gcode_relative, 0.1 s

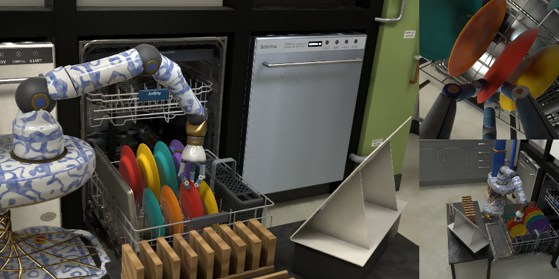R 579 39 418, -13 -20 -97, 99 4 -14, 1, tips 0 -12 146, 6 4 146, -5 4 146. Base. Camera -203 -1510 1264, 45 82 -36, 89 -46 6

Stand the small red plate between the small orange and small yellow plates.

G91 G1 X0.1 Y0.0 Z-4.5 A0.0 B0.0 C0.0 S0.0
